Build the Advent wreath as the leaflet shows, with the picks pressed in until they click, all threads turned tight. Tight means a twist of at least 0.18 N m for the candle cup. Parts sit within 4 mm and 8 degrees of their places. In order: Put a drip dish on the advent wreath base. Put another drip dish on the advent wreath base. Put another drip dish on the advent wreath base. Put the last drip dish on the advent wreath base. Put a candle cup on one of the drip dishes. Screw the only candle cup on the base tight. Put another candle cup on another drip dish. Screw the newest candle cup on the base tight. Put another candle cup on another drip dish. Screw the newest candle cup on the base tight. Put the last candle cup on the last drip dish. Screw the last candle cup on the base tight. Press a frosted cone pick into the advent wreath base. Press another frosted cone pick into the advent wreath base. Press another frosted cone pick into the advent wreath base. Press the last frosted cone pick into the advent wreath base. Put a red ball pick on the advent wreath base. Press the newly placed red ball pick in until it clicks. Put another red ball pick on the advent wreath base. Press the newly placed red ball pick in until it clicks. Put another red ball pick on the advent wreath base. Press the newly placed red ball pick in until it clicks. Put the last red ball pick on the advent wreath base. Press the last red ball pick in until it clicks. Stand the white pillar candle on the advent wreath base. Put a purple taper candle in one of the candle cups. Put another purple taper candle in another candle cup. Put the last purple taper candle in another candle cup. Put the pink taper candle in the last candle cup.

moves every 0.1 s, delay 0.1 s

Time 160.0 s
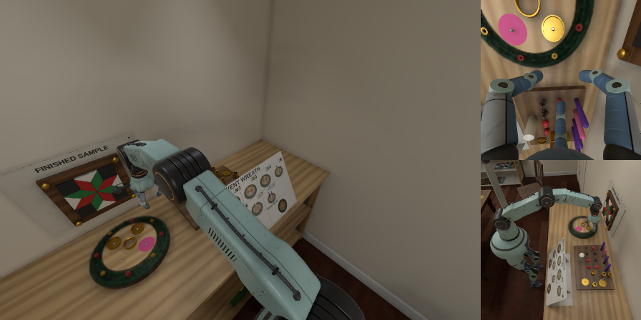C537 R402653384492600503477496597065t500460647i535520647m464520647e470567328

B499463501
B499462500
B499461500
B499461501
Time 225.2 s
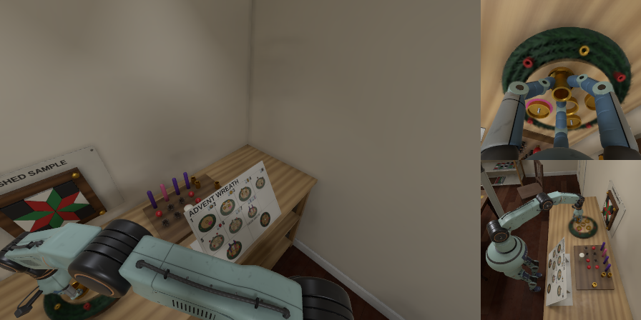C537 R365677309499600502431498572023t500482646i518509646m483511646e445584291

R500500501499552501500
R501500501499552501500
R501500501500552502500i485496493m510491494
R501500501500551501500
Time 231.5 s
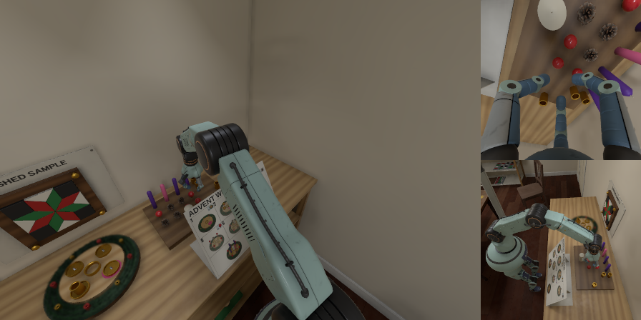C537 R448657411496600504426494567041t500472646i525514646m476514646e490557339

R539507548502474498500
R537514544502479498500
R530524535501486499500
R520530525501493500500
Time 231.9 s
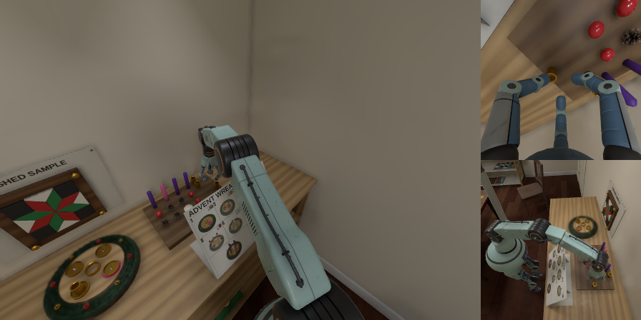C537 R465661431496600504407495537041t500472646i525514646m476514646e498569350

R510530513
R502523504
R500512500
hold
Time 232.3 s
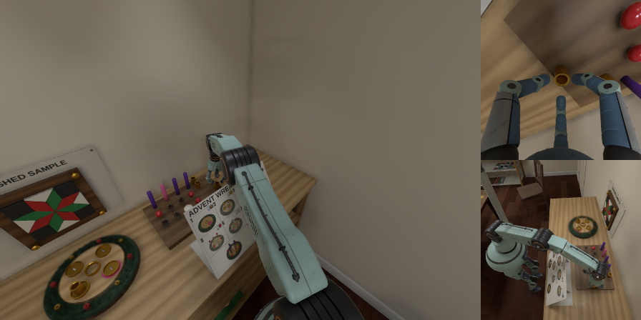C537 R469673435496600505406494534041t500472646i525514646m476514646e501582355

R500500500
hold
R499502500
R498509500
R497517500
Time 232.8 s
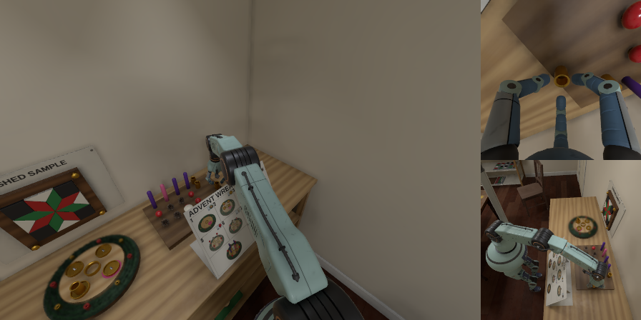C537 R469673435496600505406494534041t500472646i525514646m476514646e500582355

R498519500
R499517500
R500510500
R500503500
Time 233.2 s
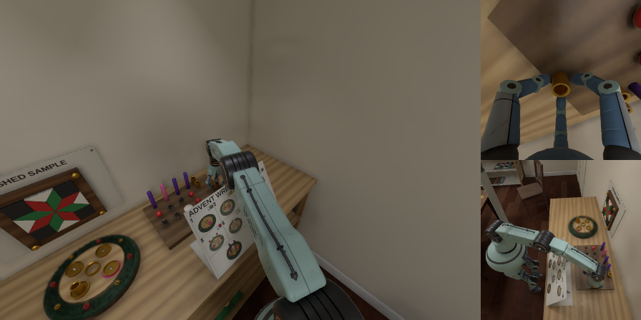C537 R468680435496600505406495534041t500472646i525514646m476514646e500587356

hold
hold
Rt500505500i496498500m503498500
hold
Rt500505500i496498500m503498500
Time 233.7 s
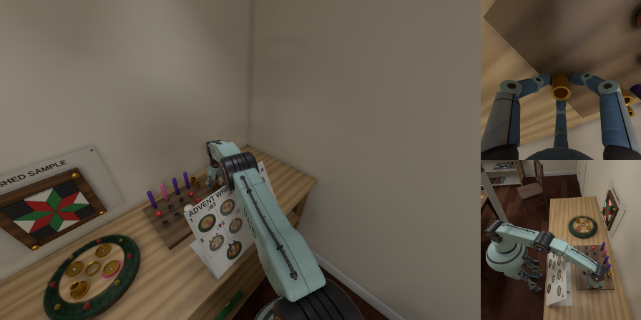C537 R468681435496600505406494534039t500472647i524514646m476514646e500588356

Rt500505500i496498500m503498500
Rt500505500i496498500m503498500
Rt500505500i496498500m503498500
Rt500499500i496498500m504498500
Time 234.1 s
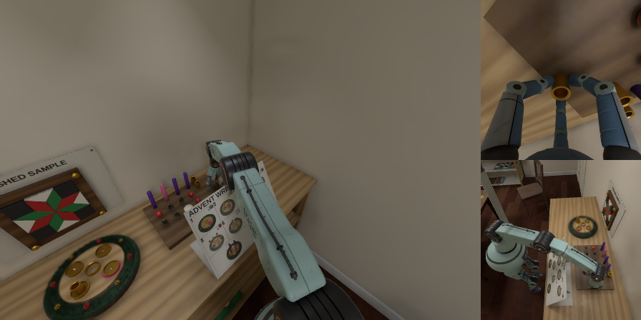C537 R468681435496600505406494534027t500480647i519511647m480512646e500588356

Rt500499500i499500500m504498500
Rt500505498i495497498m504498498
Rt500512495i487492493m512493494
Rt500517493i481489489m518490490
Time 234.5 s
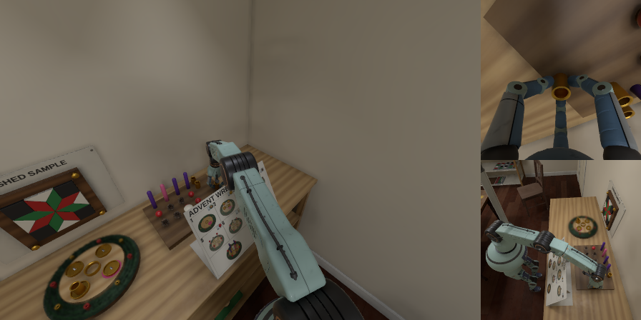C537 R468681435496600505406494534025t500480647i518510647m482510646e500588356

Rt500512495i485491492m515491492
R499498500
R499490500i486492492
R499479498
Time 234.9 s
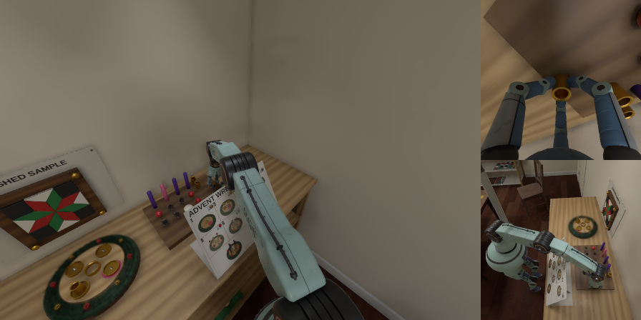C537 R468680435496600505406494534023t500482646i517509646m482510646e500587356

R494467491500499500500
R487460483500497500500t500512494i485492492m516491491
R478461472500492500500t500514494i483491491m518490490
R471469463500487499500t500516492i481490489m520489488
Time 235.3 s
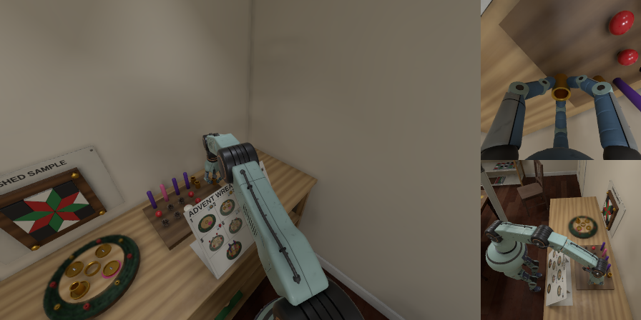C537 R465668432495600505405494532022t500482646i516510646m482510646e499576352

R465478457500484499500i480489488m521488488
R464487455500483499500t500516492
R463493453499483500500
R462495452499483500500
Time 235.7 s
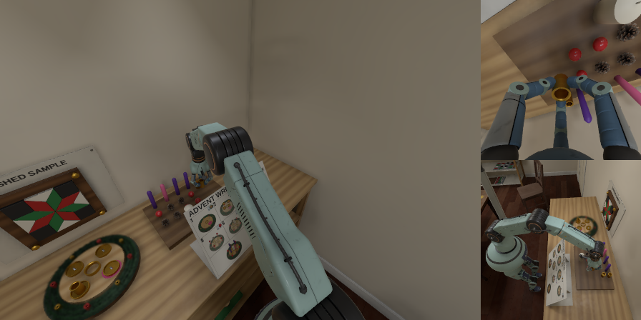C537 R451658414495600505401495510022t500482646i516510646m482510646e492559342

R462497453499483500500
R462498454499483500500
R462498453500483500500i479490489
R462497452500482499500
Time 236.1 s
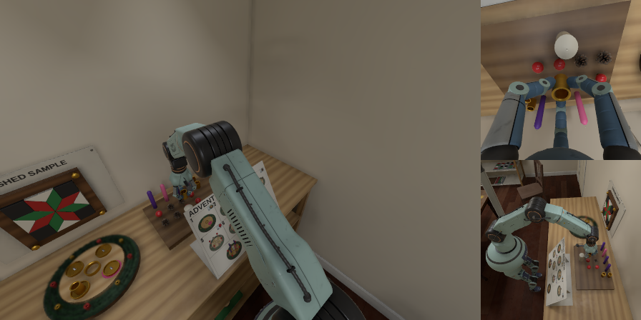C537 R434657393495600503401495484022t500482646i516510646m482510646e485552331

R462497452499482499500
R462498453499483500500
R463498454499484500500
R462498453499483500500
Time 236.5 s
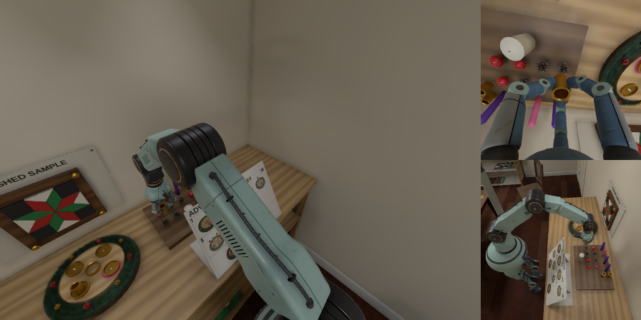C537 R416656370495600501410496456022t500482646i516510646m482510646e475549319

R462498453500483500500
R462498452500483500500
R463500453499483500500
R463504454499483501500m521489488
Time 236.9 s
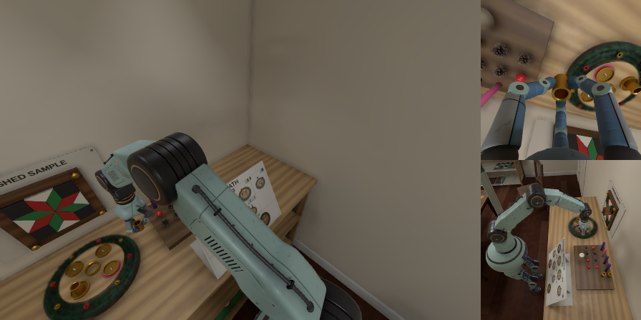C537 R401655351496600500423497437022t500482646i516510646m482510646e469550312

R464511454499484501500
R466517457500487500500
R473527467500491500500
R482534479
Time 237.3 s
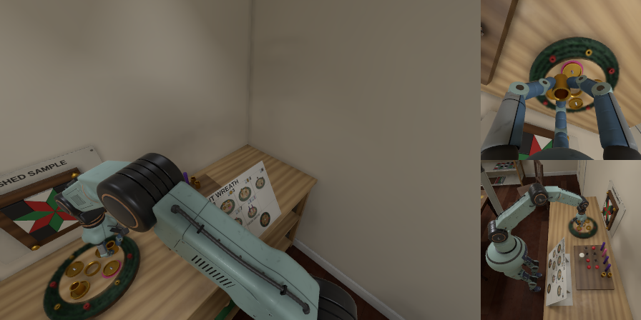C537 R384661330496600499441497420022t500482646i516510646m482510646e458559302

R492531491
R498522498
R500511500
hold
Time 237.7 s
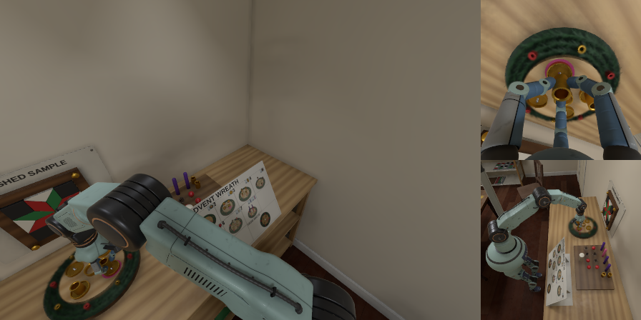C537 R381672326496600498442496419022t500482646i516510646m482510646e455565302

R501500500i479491488m522490488
hold
R500500501
R500501501
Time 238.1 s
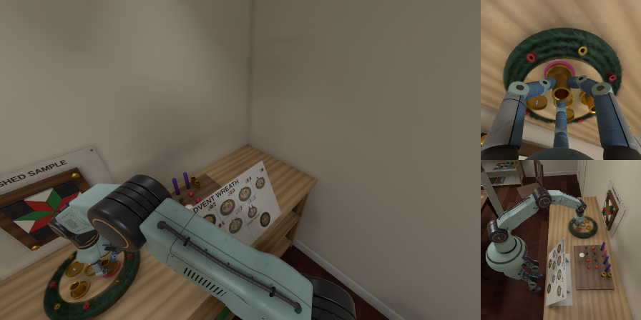C537 R381673326496600498442496419022t500483646i516510646m482511646e455566302

R500503502
R500503502
R500502501
R500502500
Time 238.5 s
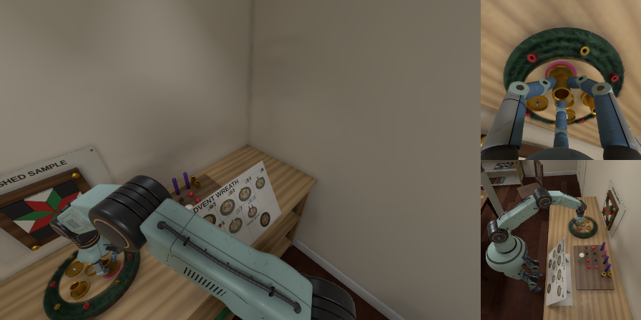C537 R381674326496600498442496419022t500483646i516510646m482511646e454566302

hold
R500501500
R500501500
R500502500
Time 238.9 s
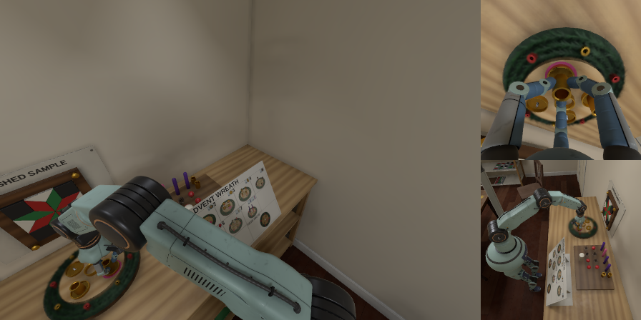C537 R381675326496600498442496419022t500483646i516510646m482511646e454567302

R500502500
R500502500
R500503500
R500504500
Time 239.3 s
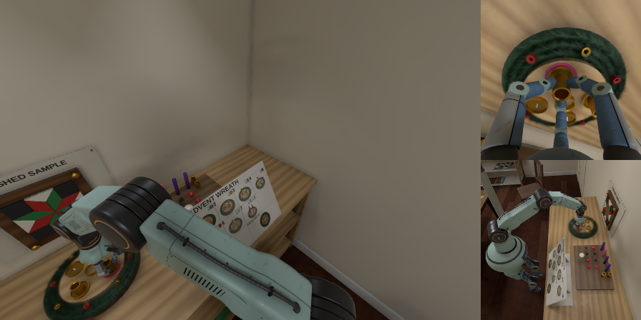C537 R381676326496600498442496419022t500483646i516510646m482511646e454567302

R500504500
R500500500
hold
hold
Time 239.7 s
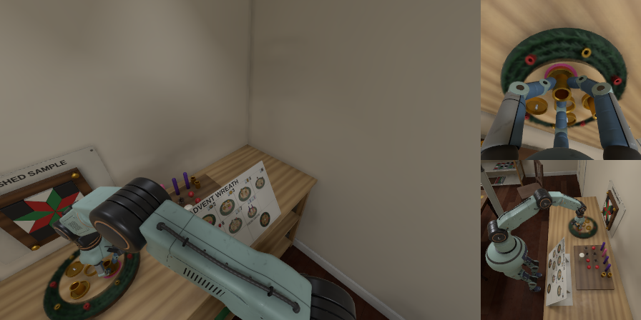C537 R381676326495600498442496419022t500483646i516510646m483511646e454568302

hold
hold
hold
R500500500499513500500t499514493i480492489m520491489
R500500500499529500500t499512494i482493490m518492490
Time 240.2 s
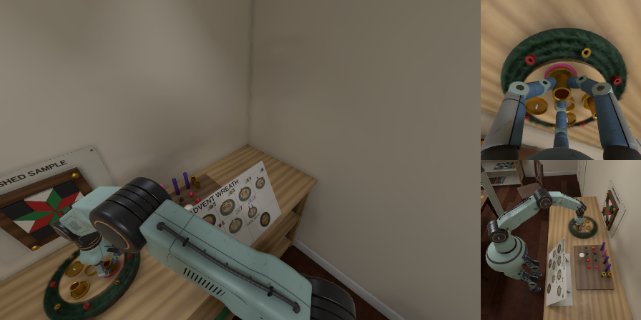C537 R381676326495600498440496420022t500483646i516510646m483511646e454568302

R500500500498541499500t499511495i483494492m517492492
R499500499497548499500t499510495i483494492m516492492
R499500499497553499500t499510496i484495493m515492493
R499500499497554499500t499509496m514493493
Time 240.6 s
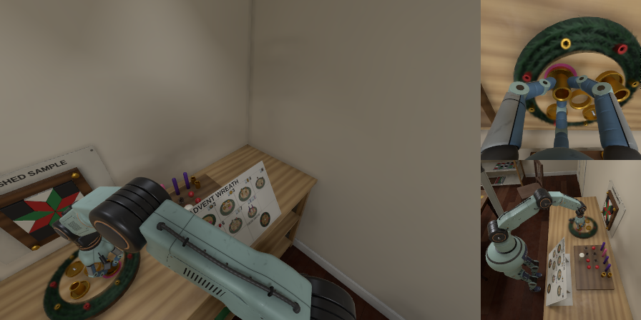C537 R381676326495600498402495481022t500483646i517511646m483512646e454568302

R499500499497553499500t499509496i485495493
R499500499497553499500t499509496
R499500500497553499500t499509496
R499500500497554499500t499509496i485496493m513493494
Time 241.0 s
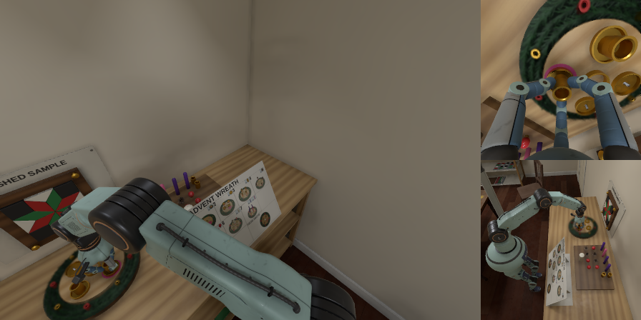C537 R381676326496600498413497549023t500483646i517511647m483512646e454568302

R499500500497554499500t499509496
R499501500497554499500t499509496
R499501500497553499500
R499500500497552500500
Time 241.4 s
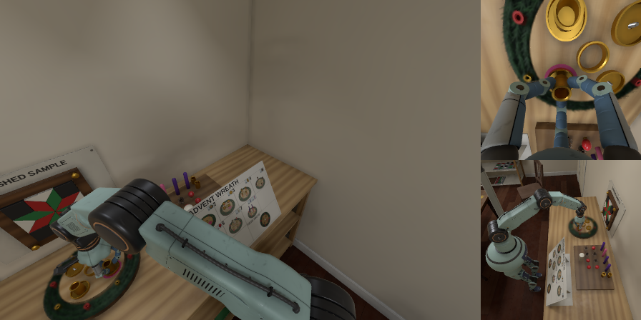C537 R381676326496600498475501597023t500482646i517511646m483511646e453568302

R499501500497553500500
R500501500497553499500
R500501501497553499500
R500501501497554499500
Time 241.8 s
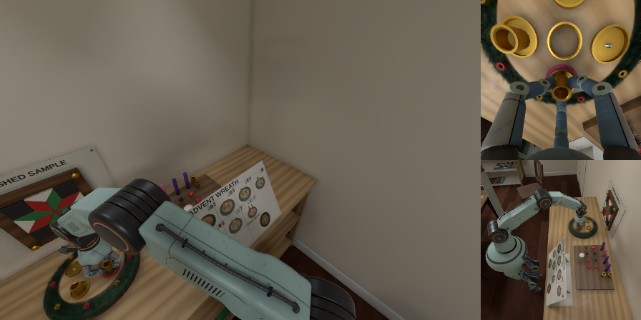C537 R380676326496600498559504581023t500482646i516511646m483511646e453568302

R500501500497554499500
R500501500497552499500
R500501500497553499500
R500501500498550500500
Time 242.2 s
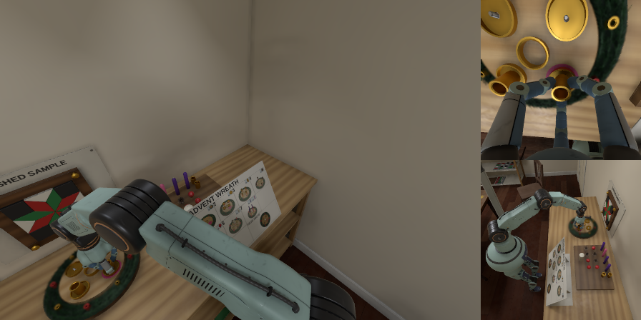C537 R380676326496600498597505523023t500482646i516511646m483511646e453569302

R500500500499531500500
hold
hold
hold
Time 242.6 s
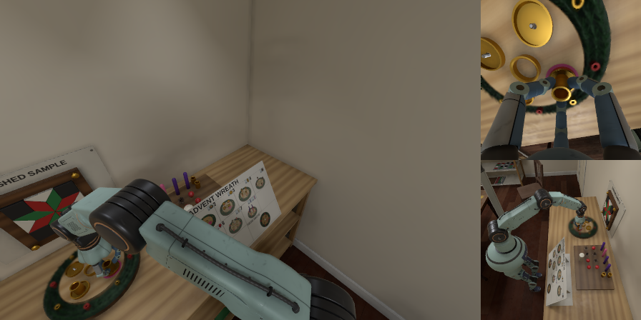C537 R381676326496600498599504486023t500482646i516511646m482511646e453569302

R500501499500498500500t500504498i493498497m507497497
R500501499500495500500t500501500i499500500m501500500
R500501500500490501500t500498500i502501500m498501500
R500501500501483501500t500496500i503502500m497502500
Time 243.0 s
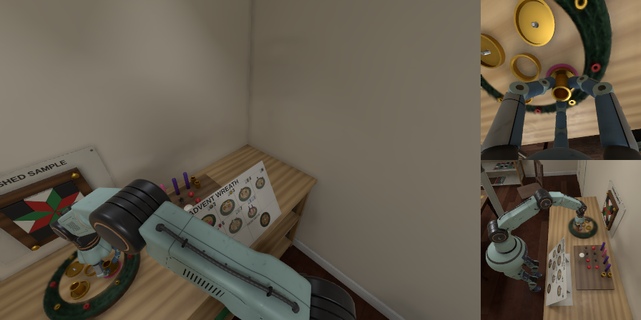C537 R380677326496600498600504494025t500481647i517512646m481512646e453569302

R500501500502468501500i503502500m497502500
R500500500502454501500t500497500
R500499500502448501500t500497500m500500501
R500500500503446501500i502500500m500499500
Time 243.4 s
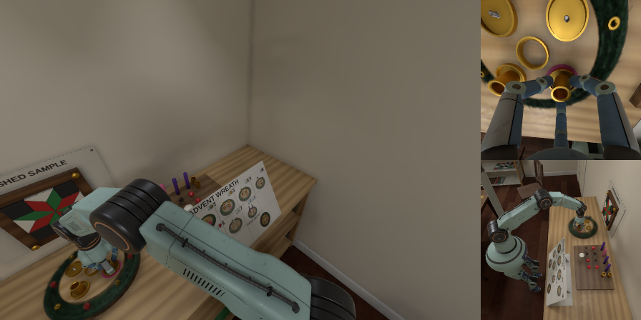C537 R380677326495600498590505544032t500477647i520513646m479513646e453569302

R500500500503446501500t500498500
R500500500503446501500m499500500
R500500500503445501500
R500500500503446501500
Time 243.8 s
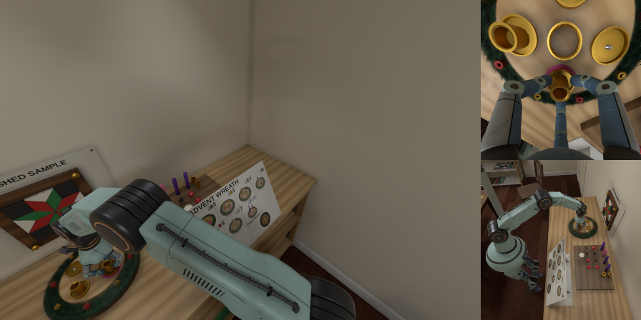C537 R380677326495600498520503598034t500475647i522513646m478513646e453569302

R500500500503446501500
R500500500503445501500
R500500500503446501500
R500500500503445501500
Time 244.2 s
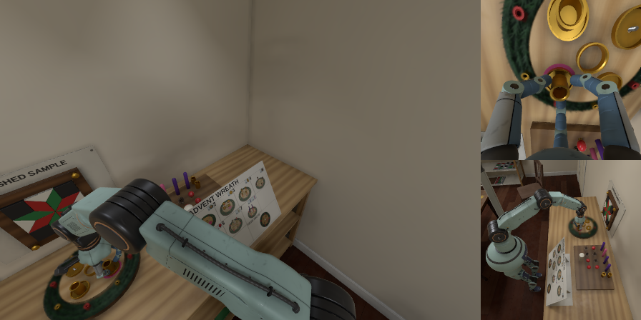C537 R380677326495600498443498582035t500475647i522513646m478513646e454568302

R500500500503445500500
R501500500503446500500
R500500500503445501500
R500500500502446501500
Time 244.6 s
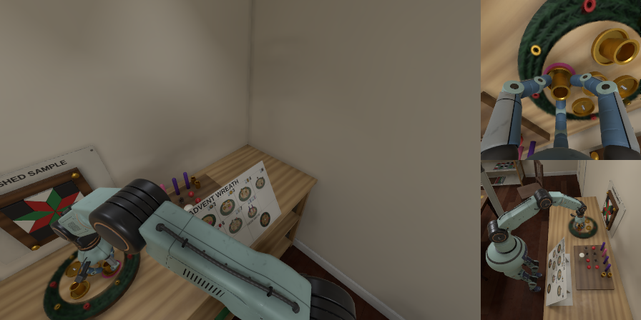C537 R381677326495600498401495513035t500475647i522513646m478513646e454568302

R500500500502446501500
R500500500503445501500
R500500500503445501500
R500500500503446501500
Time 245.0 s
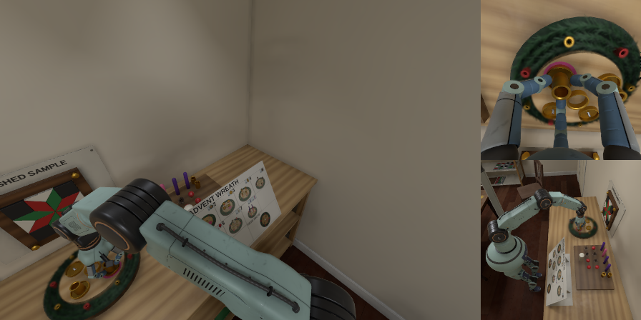C537 R381677326495600498417495445035t500475647i522513646m478513646e454568302

R500500500503446501500
R500500500503446501500
R500500500503446501500
R500500500503445501500
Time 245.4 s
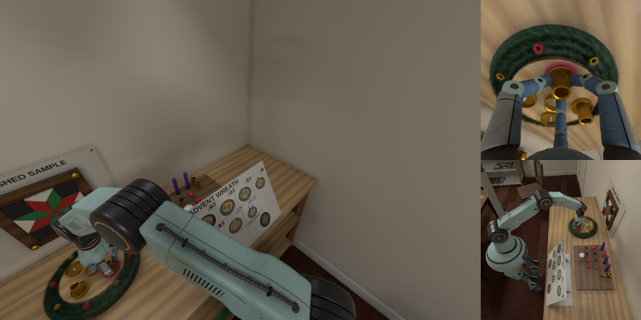C537 R381677326496600498494497400035t500475647i522513646m478513646e453569302

R500500500503446501500
R500500500503446501500
R500500500503445501500
R500500500503449501500
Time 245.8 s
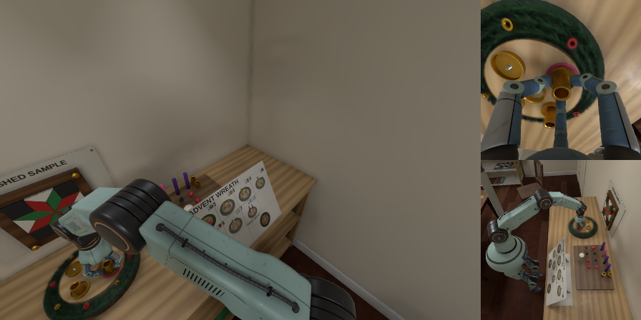C537 R381677326496600498561501421035t500475647i522513646m478513646e453569302

R500500500502468501500
hold
hold
hold
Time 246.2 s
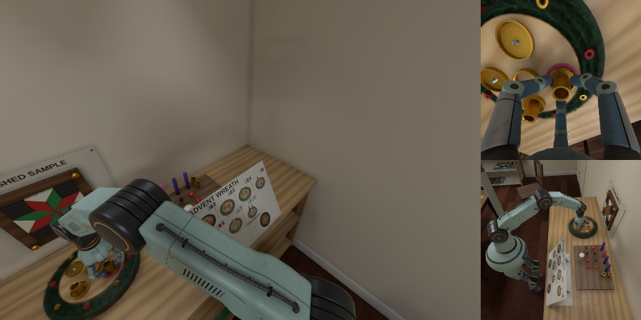C537 R381677326495600498586503449035t500475647i522513646m478513646e453568302

R500500500499502500500t500505500i496497500m504498500
R500500500499505500500
R500501500500509500500t500505500m504498500
R500500500500513500500t500505500i496498500m504498500
